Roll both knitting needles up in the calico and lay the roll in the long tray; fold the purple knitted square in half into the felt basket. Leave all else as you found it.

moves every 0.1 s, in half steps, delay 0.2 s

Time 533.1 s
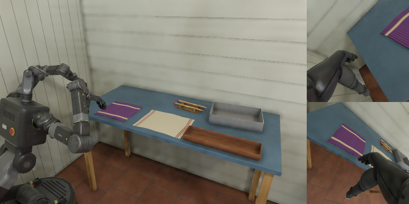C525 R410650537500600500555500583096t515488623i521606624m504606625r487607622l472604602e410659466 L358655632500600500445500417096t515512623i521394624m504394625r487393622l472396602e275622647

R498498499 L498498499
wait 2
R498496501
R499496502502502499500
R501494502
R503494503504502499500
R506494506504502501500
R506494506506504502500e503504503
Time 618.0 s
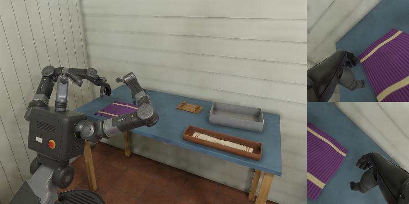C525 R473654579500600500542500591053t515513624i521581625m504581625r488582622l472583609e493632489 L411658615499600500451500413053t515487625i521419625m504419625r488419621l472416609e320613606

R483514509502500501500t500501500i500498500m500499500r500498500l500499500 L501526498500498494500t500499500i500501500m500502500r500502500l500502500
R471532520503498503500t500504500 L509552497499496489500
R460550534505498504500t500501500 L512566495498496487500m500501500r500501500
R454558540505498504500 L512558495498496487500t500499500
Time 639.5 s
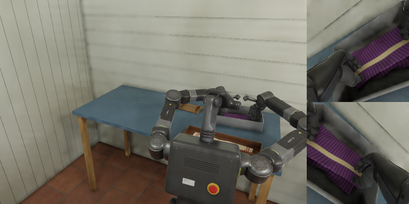C525 R662676555491600497525505597018t515531625i521564626m504563626r488564622l472566609e680634455 L618676568506599492469495405017t515469624i521437625m504436625r487436622l472434609e529630533

L497508497
R496502499 L499502498
R496502499
R494502498500502500500 L498502499500502500500
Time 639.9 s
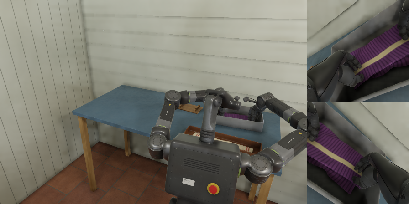C525 R662678554490599497524505597018t515531625i521563626m504563626r488564622l472566609e681635455 L618678568507599492469495405017t515469624i521437625m504436625r487436622l472434609e528631534

R493502496500506500500 L497500503500506500500
R489500495500508500500m500501500 L496500507500508500500
R488500492498510499500 L495500509500508500500m500500501
R488500492498510499500i500499499m500500499 L495500509500508500500
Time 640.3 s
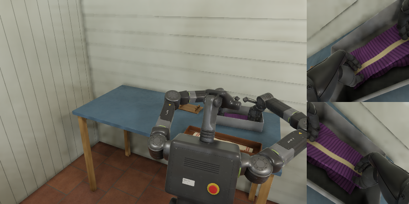C525 R662678554490599497525505597018t515531625i521564626m504563626r488564622l472566609e681635455 L618678568507599492467495406017t515469624i521437625m504437625r487437621l472434609e528631534

R487498494500508500500 L495500509500508500500t499500500r501499500
R489498495500506500500m500499500 L496500507500508500500i500499501m500498502
Lm500497502r500498501
Li500498501
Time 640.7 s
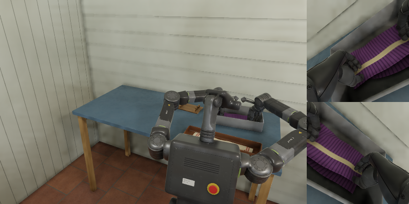C525 R660678553490599498532505595018t515530625i521563625m504564625r488564622l472566609e680634455 L618678570506600492462495408016t515470624i521438625m504439625r487437621l472434609e527633534

Rm500499500 Li500498500m500496501
Lm500495501r500499500
R498490499500498500500 L496492501501502498500m500495501
R499476498502494499500 L498476499502504499500m500495501
R501470498507486498500 L496470499506512495500
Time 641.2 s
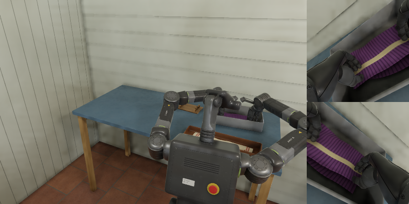C525 R659678553490599498533506594018t515530625i521563625m504564625r488564622l472566609e680633455 L618678570506600492459495409017t515470624i521437625m504438625r488436622l472434609e527633535

R501476498512476495500 L495476494510524495500i500501500m500499500r500501500
R502484501514470496500 L491486495512530493500i500501500m500502500
R502492501514468496500 L491492495512532493500m500503499
R504494501514468496500t500494500i500506501m500506501r500505500l500505500 L490494497512530493500t500506500i500494500m500496499r500494500l500494500e464506508
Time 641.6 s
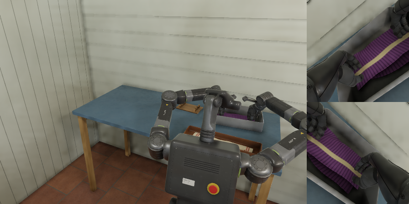C525 R660674553492600502521500598018t515530625i521563625m504563625r488564622l472566609e681633453 L618674570508600496449501414020t515470624i521436626m504434626r488436622l472434609e524632535

R502496501514470496500t500489500i500512501m500512501r500510500l501511500 L492496498512528493500t500511500i500488500m500490500r500489500l500488500
R502494501514472496500t500484500i500516500m500516500r500511500l500515500 L492494498512528493500t501516500i500484500m500485500r500489500l500487500
R501498498511474497500t500483500i500517500m500516500r500513500l500516500 L492498498510526495500t501517500i500483500m500483500r500487500l500483500
R502496501511474497500t500487500i500512500m500512500r500513500l500512500 L492498498510526495500t500513500r500486500l501490500
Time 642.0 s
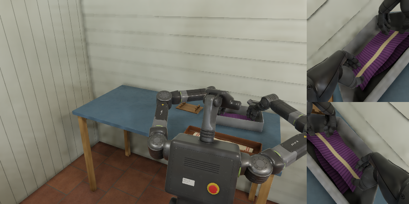C525 R661673554494599510499490599035t515522625i521572626m504572626r488571622l472575610e684637449 L617673570512599503432511427035t515478624i521428626m504428625r488428622l472425609e516633537

R502496501511474497500r500510499 L492496498510524495500l501496500
R502496501512474495500 L492496498510526495500l500498500
R500496500512474495500r500502500 L492496498510526495500m500499500
R500496500509480497500e502508501 L492498498508520494500
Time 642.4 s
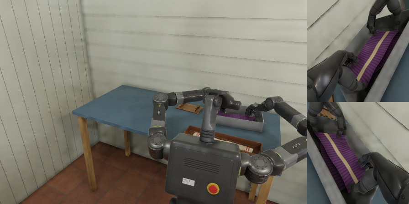C525 R662673554493598517480482596064t515507625i521586626m504586626r488586622l472588609e686641447 L616673570517598508421518442064t515493625i521414626m504414625r488413622l473413610e511637539

R500498500504490499500
L497498497502502499500
hold
hold
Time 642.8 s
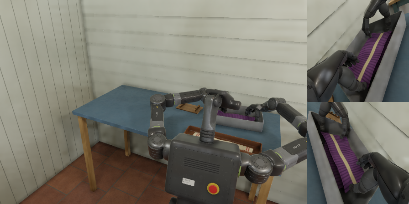C525 R662673555493597521468478592065t515507625i521586626m504586626r488587622l473588610e686642446 L615673570520597511415523452065t515493624i521414626m504413625r488413622l473411609e507640540

R497502497 L496502501
R497512497 L496512501499500502500
R499518498 L496518499
R498516499 L498516499
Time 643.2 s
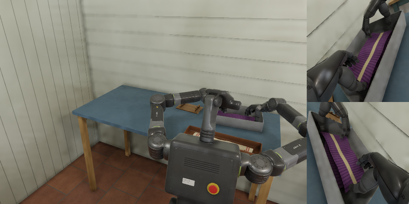C525 R662673555493597521469477592065t515507625i521586626m504586626r488587622l473588610e686643446 L615673570520597511415523452065t515493624i521414626m504413625r488413622l473411609e507640540

R498508499 L498510499
L498504499
R496498499
R496500499 L499500498
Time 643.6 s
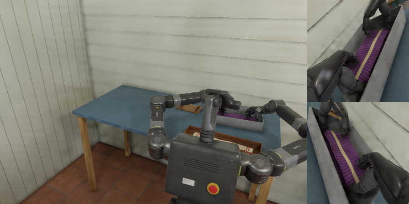C525 R662677555493597521469478592065t515507625i521586626m504586626r488587622l473588610e687644446 L615677570519597511415522452065t515493624i521414626m504413625r488413622l473411609e507641540

R495500496 L500502500
R494500494 L499502504
R493500489 L500500508
R490500486 L501502511t500499500
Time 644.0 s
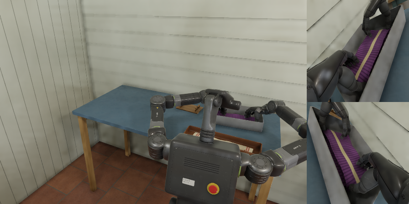C525 R662677554493597521469478592065t515507625i521586626m504586626r488587622l473588610e687644446 L615677570519597511415522453065t515494624i521414626m504413625r488413622l473411609e507642540

R488500486 L501500511
R490500486 L501500511
R490502486t502498499 L500500513t499498500
R490502486 L499500510t499498500
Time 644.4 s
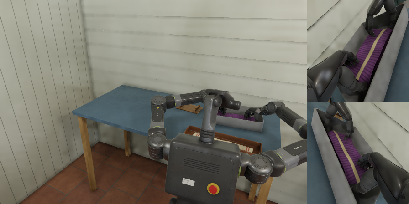C525 R660677552493597521469478592064t514508625i521586626m504586626r488587622l473588610e687644444 L616677572519598511415522452066t516494624i521414626m504413625r488413622l473411609e508642540

R489500488 L500500508
Lt498498500
hold
Rt503497501 Lt498497500
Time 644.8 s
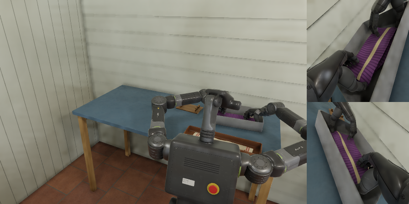C525 R659678550493597521469478592064t514508624i521586626m504586626r488587622l473588610e688644442 L616677574519598511415522452065t516494624i521414626m504413625r488413622l473411609e509643540

hold
R498486499t503496501 L498486501
R499462502 L499462504t498498500
R499440504 L499438504
R499428502t499501500 L498428501t500501500
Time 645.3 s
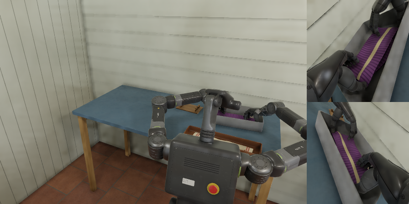C525 R659676550493598521469478592066t516506625i521586626m504586626r488587622l473588610e688643442 L616676575519598511415522452063t515492624i521414626m504413625r488413622l473411609e509643540

R502428499500504500500t498502500 L494430500500496500500t501502500
R507432496496512499500 L490434497498488501500e510458486
R513440491494520500500 L483440493496480505500t501501500e509454484
R517448486492528500500 L475448486494472505500e503454484
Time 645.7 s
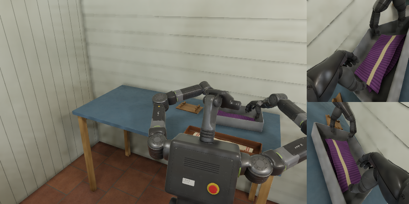C525 R660663550493598521470478593066t516506625i521586626m504586626r488587622l473588610e686638443 L616662576519598511416522451064t514493624i521414626m504413625r488413622l473411609e511638539

R520452483492532500500 L472454483494468505500
R520454481492534498500e490474499 L467458484494466506500
R522456482490534497500 L469458484493466508500
R522456482490534499500 L469458484493466508500
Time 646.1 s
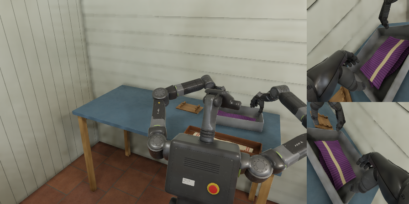C525 R664652547497599516490483598066t515506625i521586626m504587626r488587622l473588610e684631442 L611652573513599510427517434064t515493624i521414626m504413625r488412622l473411609e511628535

R520454483490534499500 L472456483494466506500
R518456482490534499500 L469458484494468506500
R515468486492526498500 L477468487494476505500
R507482492 L487484494497488503500
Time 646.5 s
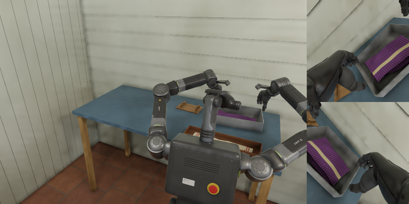C525 R669644544500600510514490599066t515506625i521586626m504587626r488587622l473588610e681625442 L605644570506599508444510417064t515493624i521414626m504413625r488412622l473411609e512620531

hold
R498498499500500500500
hold
L497496497
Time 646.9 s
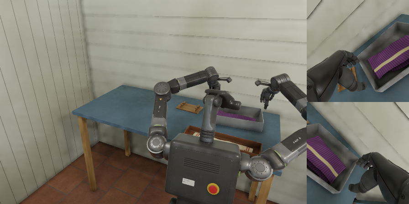C525 R671641542502600507522493597066t515506625i521586626m504587626r488587622l473588610e679621442 L603641569504600506451507413064t515493624i521414626m504413625r488412622l473411609e514616529

hold
R496498499
hold
hold
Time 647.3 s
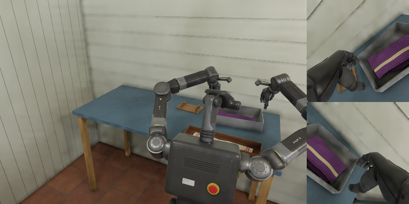C525 R671641542502600507522493597066t515506625i521586626m504587626r488587622l473588610e679621442 L603641569504600506451507413064t515493624i521414626m504413625r488412622l473411609e514616529

hold
hold
hold
hold
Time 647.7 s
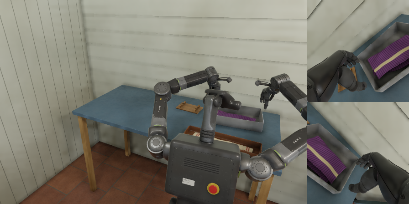C525 R671641542501600507522493597066t515506625i521586626m504587626r488587622l473588610e679621442 L603641569504600506451507413064t515493624i521414626m504413625r488412622l473411609e514616529

hold
hold
hold
hold
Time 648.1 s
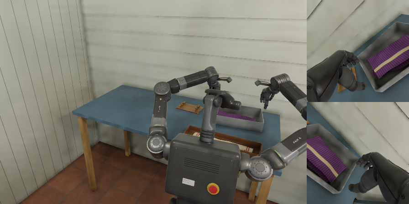C525 R671641542501600507522493597066t515506625i521586626m504587626r488587622l473588610e679621442 L603641569504600506451507413064t515493624i521414626m504413625r488412622l473411609e514616529

done
